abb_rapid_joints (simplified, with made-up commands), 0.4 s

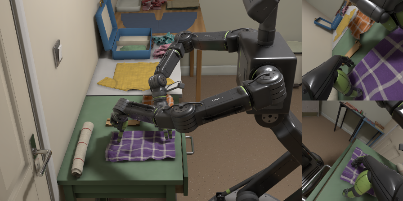R joints 80 31 -103 95 110 -45 -40, 405 -14 807, -13 0 -99, -4 100 1, 80, tips 15 -1 124, 24 94 125, 7 94 125, -10 40 66, -21 39 59. L joints 74 13 -86 51 105 -48 -67, 618 6 807, 24 0 -97, -3 100 0, 80, tips 15 1 124, 24 -94 125, 6 -94 126, -10 -40 66, -21 -39 59. Torso joints 384. Base. Camera 398 1498 1828, 4 -87 -50, -100 -3 -3
T_ROB_R: MoveAbsJ [79.7,31.2,-102.6,94.9,109.6,-44.6,-39.7], v10, fine, tool0;
T_ROB_R: g_MoveTo 80.3;
T_ROB_R: Set_thumb [14.8,-1.1,124.1];
T_ROB_R: Set_index [23.8,94.2,125.2];
T_ROB_R: Set_middle [6.7,94.2,125.2];
T_ROB_R: Set_ring [-9.9,40.3,66.0];
T_ROB_R: Set_little [-21.4,38.8,59.4];
T_ROB_L: MoveAbsJ [73.9,13.3,-86.5,50.8,104.9,-48.5,-67.3], v10, fine, tool0;
T_ROB_L: g_MoveTo 79.8;
T_ROB_L: Set_thumb [14.5,0.5,124.3];
T_ROB_L: Set_index [23.6,-94.5,125.4];
T_ROB_L: Set_middle [6.3,-94.0,125.5];
T_ROB_L: Set_ring [-9.6,-40.1,66.1];
T_ROB_L: Set_little [-21.3,-39.2,59.4];
Set_torso [384.4];
Set_base [0.0,0.0,0.0];

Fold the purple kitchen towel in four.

T_ROB_R: MoveAbsJ [80.0,33.9,-101.8,96.4,110.3,-46.0,-40.9], v50, fine, tool0;
T_ROB_R: g_MoveTo 80.6;
T_ROB_R: Set_thumb [14.9,-1.0,124.1];
T_ROB_R: Set_index [23.5,94.4,124.7];
T_ROB_R: Set_middle [6.8,94.4,124.9];
T_ROB_R: Set_ring [-9.9,40.4,65.8];
T_ROB_R: Set_little [-20.8,39.0,59.3];
T_ROB_L: MoveAbsJ [74.6,10.5,-86.5,49.5,103.8,-48.5,-65.2], v60, fine, tool0;
T_ROB_L: g_MoveTo 79.7;
T_ROB_L: Set_thumb [14.6,0.4,124.3];
T_ROB_L: Set_index [23.5,-94.5,125.1];
T_ROB_L: Set_middle [6.2,-93.8,125.3];
T_ROB_L: Set_ring [-9.7,-40.1,66.2];
T_ROB_L: Set_little [-21.2,-39.2,59.4];
Set_base [-0.1,0.2,0.0];
